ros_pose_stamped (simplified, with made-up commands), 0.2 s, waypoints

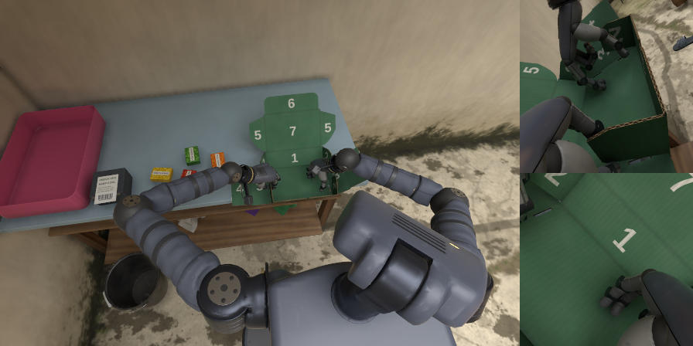R 515 -71 25, -25 5 -97, 91 36 -21, 60, tips 15 8 124, 24 84 126, 6 82 124, -10 41 66, -21 39 59. L 500 109 35, 12 -14 -98, -30 94 -17, 6, tips 14 -36 124, 25 -56 127, 9 -59 125, -10 -43 56, -21 -38 65. Base. Camera -15 152 972, 52 -1 -85, -5 -100 -2
right_pose: {position: {x: 0.5145, y: -0.0711, z: 0.0248}, orientation: {x: -0.563, y: -0.817, z: 0.051, w: 0.116}}
right_gripper: {position: 0.0596}
right_thumb: {thumb_x: 0.0155, thumb_y: 0.0083, thumb_z: 0.1240}
right_index: {index_x: 0.0236, index_y: 0.0842, index_z: 0.1258}
right_middle: {middle_x: 0.0059, middle_y: 0.0818, middle_z: 0.1243}
right_ring: {ring_x: -0.0095, ring_y: 0.0406, ring_z: 0.0662}
right_little: {little_x: -0.0209, little_y: 0.0389, little_z: 0.0592}
left_pose: {position: {x: 0.5005, y: 0.1095, z: 0.0354}, orientation: {x: -0.158, y: 0.983, z: -0.080, w: 0.047}}
left_gripper: {position: 0.0058}
left_thumb: {thumb_x: 0.0142, thumb_y: -0.0364, thumb_z: 0.1236}
left_index: {index_x: 0.0252, index_y: -0.0557, index_z: 0.1272}
left_middle: {middle_x: 0.0089, middle_y: -0.0586, middle_z: 0.1255}
left_ring: {ring_x: -0.0101, ring_y: -0.0432, ring_z: 0.0557}
left_little: {little_x: -0.0213, little_y: -0.0385, little_z: 0.0646}
base: {forward: 0.0000, left: 0.0000, turn_left: 0.000}

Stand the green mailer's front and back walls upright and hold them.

right_pose: {position: {x: 0.5121, y: -0.0724, z: 0.0139}, orientation: {x: -0.563, y: -0.815, z: 0.063, w: 0.126}}
right_gripper: {position: 0.0678}
right_thumb: {thumb_x: 0.0158, thumb_y: 0.0088, thumb_z: 0.1240}
right_index: {index_x: 0.0234, index_y: 0.0882, index_z: 0.1262}
right_middle: {middle_x: 0.0067, middle_y: 0.0946, middle_z: 0.1278}
right_little: {little_x: -0.0206, little_y: 0.0389, little_z: 0.0591}
left_pose: {position: {x: 0.5026, y: 0.1103, z: 0.0492}, orientation: {x: -0.159, y: 0.983, z: -0.080, w: 0.047}}
left_gripper: {position: 0.0359}
left_thumb: {thumb_x: 0.0152, thumb_y: -0.0164, thumb_z: 0.1246}
left_index: {index_x: 0.0242, index_y: -0.0737, index_z: 0.1262}
left_middle: {middle_x: 0.0079, middle_y: -0.0756, middle_z: 0.1255}
left_ring: {ring_x: -0.0101, ring_y: -0.0422, ring_z: 0.0587}
left_little: {little_x: -0.0213, little_y: -0.0395, little_z: 0.0616}
